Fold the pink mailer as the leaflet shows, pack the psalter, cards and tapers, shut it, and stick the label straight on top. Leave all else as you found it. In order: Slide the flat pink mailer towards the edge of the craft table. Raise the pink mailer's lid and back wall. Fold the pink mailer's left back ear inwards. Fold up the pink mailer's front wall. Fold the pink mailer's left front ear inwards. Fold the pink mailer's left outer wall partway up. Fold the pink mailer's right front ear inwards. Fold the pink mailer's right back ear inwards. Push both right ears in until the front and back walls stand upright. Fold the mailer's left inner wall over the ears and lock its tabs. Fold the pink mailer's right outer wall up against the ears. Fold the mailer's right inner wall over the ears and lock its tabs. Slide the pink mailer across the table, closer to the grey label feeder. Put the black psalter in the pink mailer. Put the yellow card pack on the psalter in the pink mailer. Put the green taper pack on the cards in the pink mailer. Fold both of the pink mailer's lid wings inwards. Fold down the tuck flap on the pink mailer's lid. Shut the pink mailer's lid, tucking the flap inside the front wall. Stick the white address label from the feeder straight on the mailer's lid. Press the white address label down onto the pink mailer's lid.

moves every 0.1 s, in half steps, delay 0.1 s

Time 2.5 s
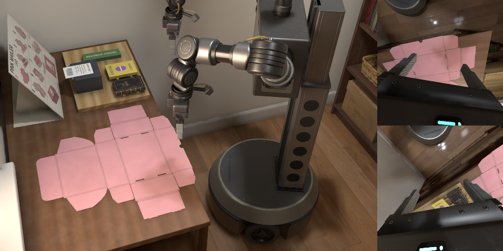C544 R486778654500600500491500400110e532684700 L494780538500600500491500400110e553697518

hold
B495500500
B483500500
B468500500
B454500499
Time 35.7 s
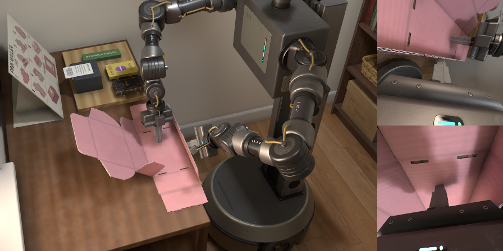C544 R472830569506597475591505541000e464740643 L498816550448570549475433570000e565740468

L483508491
L522496503505500504500
L556492507512500506500
R500518503502500499500 L580504496508500501500
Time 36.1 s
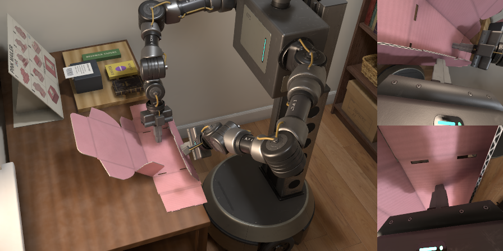C544 R472830569506597475591505542000e464740643 L498816549448570548476433570000e568742467

L584520481499502496500e572506485
L582538465487504490500e562496485
L578548450482506486500e555492490
L562546430484504489500
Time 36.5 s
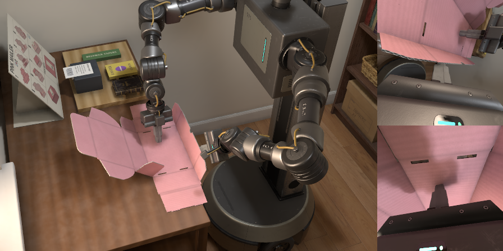C544 R472830569506597475591505541000e464740643 L514821545451573547474436573000e581742464

L542536417492502493500
L521522439
L508510471
hold
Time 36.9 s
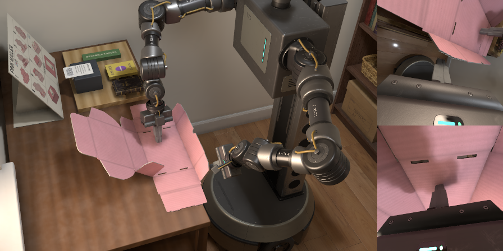C544 R472830569506597475591505541000e464740643 L522827532454577544473441576000e593741463

hold
L496500501
L484502489500502500500
L462506474500504500500
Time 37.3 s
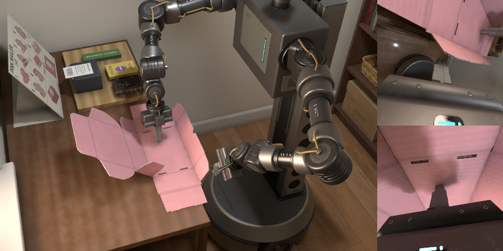C544 R472830569506597475591505541000e464740643 L522827532454577544473441576000e592741463

L444500463497504500500
L433484466496502498500
L430472481489502496500
L426468499480500493500
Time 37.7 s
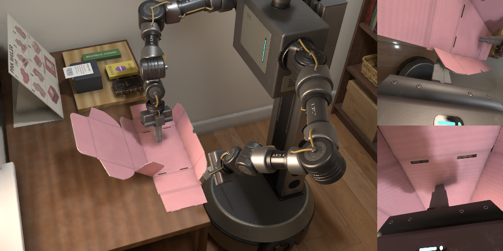C544 R472830569506597475591505541000e464740643 L512825526455578543474442578000e584739464

L430472521473500491500
L436476542470500490500
L452484559470500490500
L469494572471500492500e352460564
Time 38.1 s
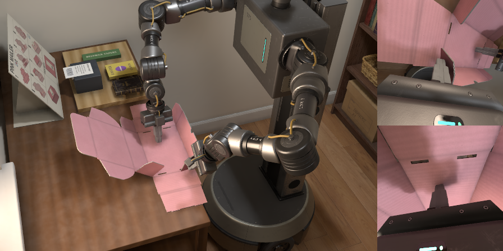C544 R472830569506597475591505541000e464740643 L500820531461587529472459587000e560732470

L493506576473500491500
L513518576475500491500
L520520558480500493500
L513514530
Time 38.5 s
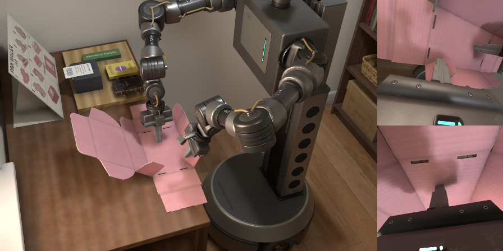C544 R472830569506597475591505541000e464740643 L499821545465593513470476592000e535727485

L498500494502500499500
L485490461515500503500
L484486434522500506500
L495488421523500507500
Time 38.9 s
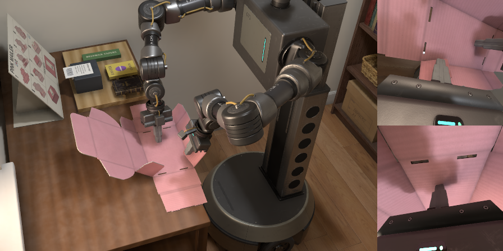C544 R472830569506597475591505541000e464740643 L498821543465592515470474592000e544729478

L512492420518500504500
L530500424509500498500e604506455
L553512434491502489500e553488480
L576524444470504475500
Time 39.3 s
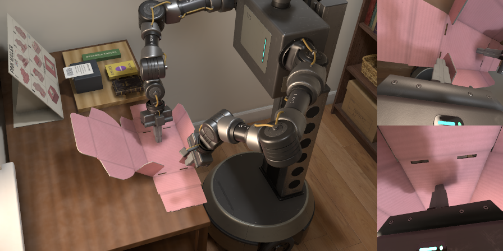C544 R472830569506597475591505541000e464740643 L502819528464590524471465589000e564730468

L580538453459504473500
L568554463458500485500
L539576475466498508500e476562508
L511596489476498531500e518610494
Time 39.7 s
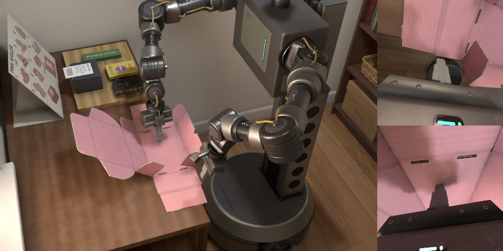C544 R472830569506597475591505541000e464740643 L516827519475597501469491595000e558732471

L500586493483498533500e540614492
L500548493489498521500e531564494
hold
hold
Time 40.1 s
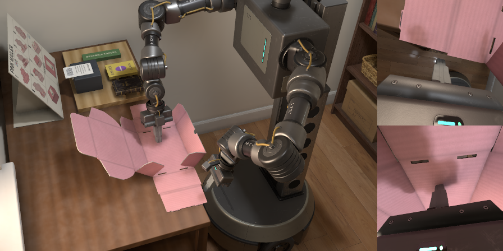C544 R472830569506597475591505541000e464740643 L517841518459591491469495595000e563746469

hold
hold
hold
hold
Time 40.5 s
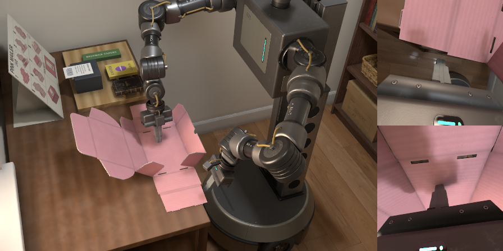C544 R472830569506597475591505541000e464740643 L517840518458591491469495595000e563746469

L498502501
L500502500
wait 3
L474498492
L455490487
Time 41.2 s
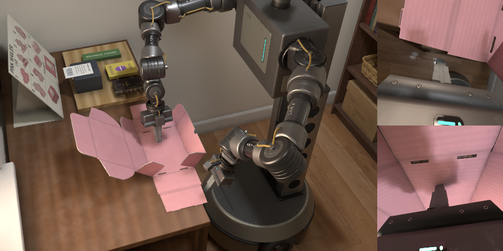C544 R472830569506597475591505541000e464740643 L517840518459591491469495595000e563746469

L457472493506500501500
L475454507510500503500
L482444519520500507500
L478446530530500510500
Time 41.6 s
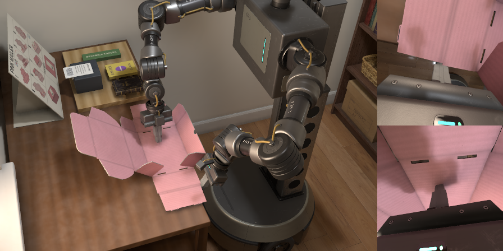C544 R472830569506597475591505541000e464740643 L511834517458590495469491595000e564741468

L469454542539500511500
L467458543540500509500
L474454535532502506500
L483444523521502504500
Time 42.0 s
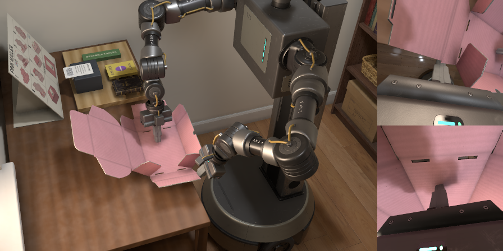C544 R472830569505597475591506541000e464740643 L506825524452586516470467590000e573740466

L491436515513502500500e511460494
L497436512509502498500
L493448523506504495500
L490470533504504492500
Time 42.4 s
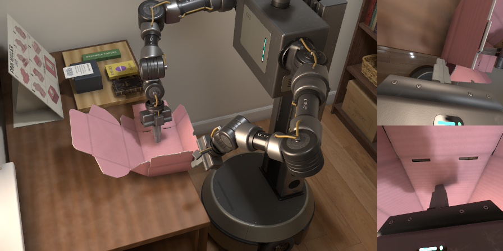C544 R471830569505597475591506541000e464740643 L505814527453585524471460587000e574733465

L497506520498504491500
L511536494495504491500
L526552478496504488500
L533548477499506483500
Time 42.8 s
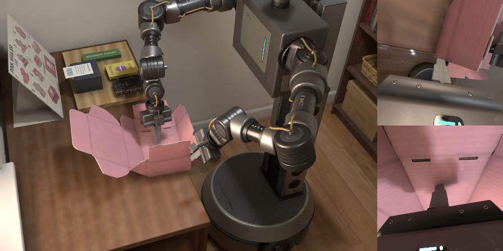C544 R471830569505597475591506541000e464740643 L506815530459588524471462588000e570733466

L544522494510512474500
L547490512520512464500
L518454527521492459500e463456514
L480430533513468455500e422436527
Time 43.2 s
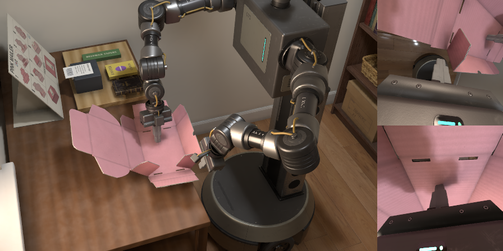C544 R471830569505597475591506541000e464740643 L514818529477591534470461587000e570730466

L450428536505450458500e403434542
L440442536502442463500
L433470531501438472500
L428490528499434478500
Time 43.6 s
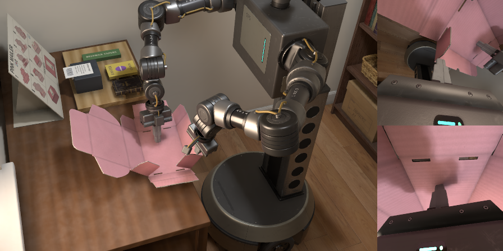C544 R471830569505597475591506541000e464740643 L505805536491594532434470569000e553720474

L422502527498432481500
L421504528498432484500
L422508527496432485500
L428516528497434487500e432502553
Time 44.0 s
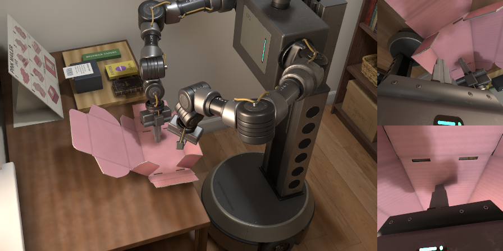C544 R471830569505597475591506541000e464740643 L491805542489596526407481532000e538720483

L439542529497436487500
L449570529499438488500
L458594530499440488500
L465600530498446491500
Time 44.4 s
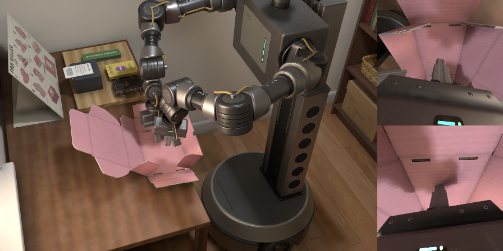C544 R471830569505597475591506541000e464740643 L479814548488597520401490490000e526728493

L476586521498462494500
L489558511500482497500
L496528501500494500500
L500512500
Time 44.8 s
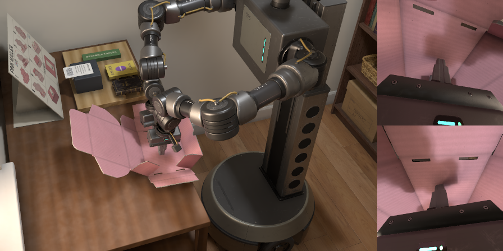C544 R471830569505597475591506541000e464740643 L475829551488598517405494468000e521737498

hold
hold
hold
R506492508 L499514498
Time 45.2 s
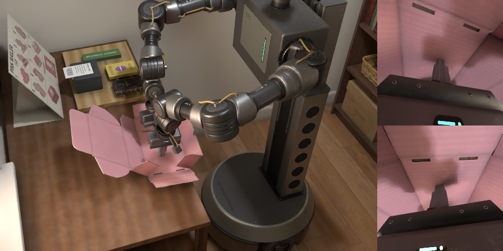C544 R471830569505597475591506541000e464740643 L475829551487598516406493468000e521737498

R508464517502496499500 L499524498
R517436538502480503500 L500524500
R528424562503462508500
R538424579506450511500
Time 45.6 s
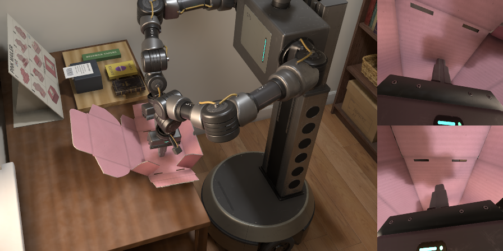C544 R475820576506597477585507552000e462733649 L475830551487598516406492468000e521738498

R543428585507444512500e489422549
R547442580510440513500e495428536
R549462573510436513500e501440522
R552488564513432513500
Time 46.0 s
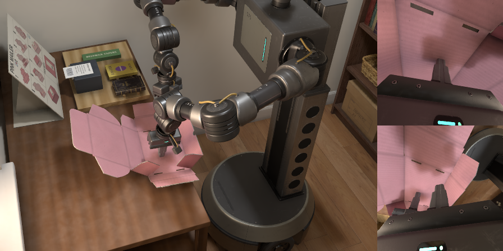C544 R485808592504599483558511581000e461719656 L475830551487598516406492468000e521738498

R552508554514430515500
R552522548515430516500
R550526545515430516500
R546532543515432519500
